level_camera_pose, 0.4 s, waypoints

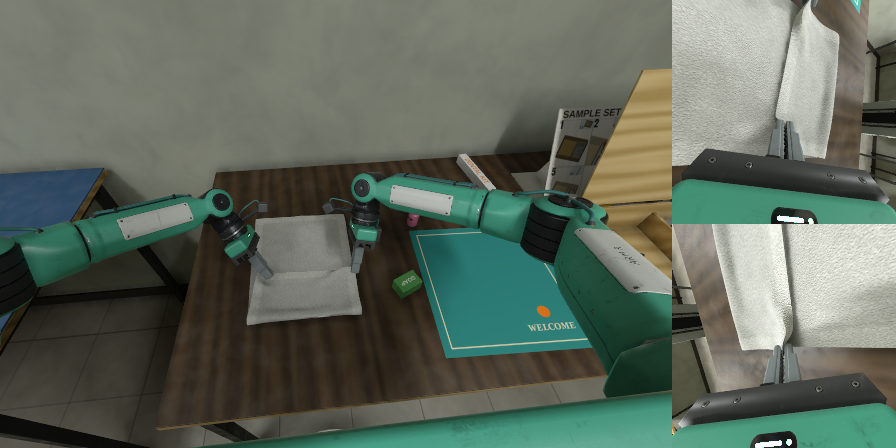R 49 655 427, -16 84 -51, -10 50 86, 3. L -173 660 413, 53 76 -38, 9 -49 -87, 2. Base. Head -6 49. Camera 687, 0 75 66, 100 0 0
R512664357484584449490550586003 L457665353553576462509451413002 B500500500 E500500

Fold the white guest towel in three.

R511664360484584449490550586018 L456665356553576462508451413012
